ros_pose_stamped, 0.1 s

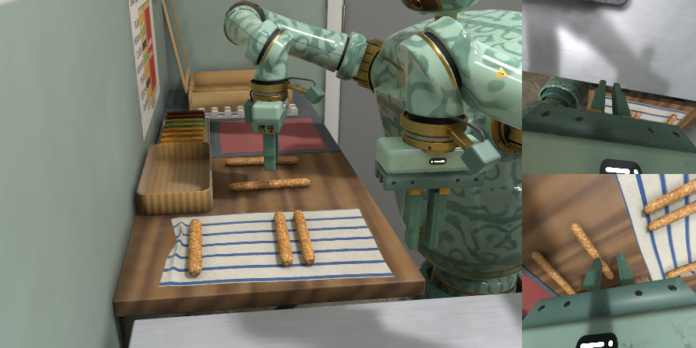R 462 -70 75, 0 1 -100, 51 86 1, 27. L 434 344 122, 0 0 -100, 95 -30 0, 12. Base. Camera 810 809 448, -32 -86 -39, -93 36 -2
right_pose: {position: {x: 0.4617, y: -0.0696, z: 0.0752}, orientation: {x: -0.263, y: -0.965, z: -0.004, w: 0.002}}
right_gripper: {position: 0.0268}
left_pose: {position: {x: 0.4340, y: 0.3436, z: 0.1222}, orientation: {x: -0.807, y: -0.590, z: 0.000, w: 0.002}}
left_gripper: {position: 0.0124}
base: {forward: 0.0000, left: 0.0000, turn_left: 0.000}

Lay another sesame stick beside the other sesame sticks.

right_pose: {position: {x: 0.4550, y: -0.0951, z: 0.0784}, orientation: {x: -0.161, y: -0.987, z: -0.004, w: 0.003}}
left_pose: {position: {x: 0.4339, y: 0.3436, z: 0.1222}, orientation: {x: -0.807, y: -0.590, z: -0.001, w: 0.003}}
base: {forward: 0.0002, left: 0.0000, turn_left: 0.000}
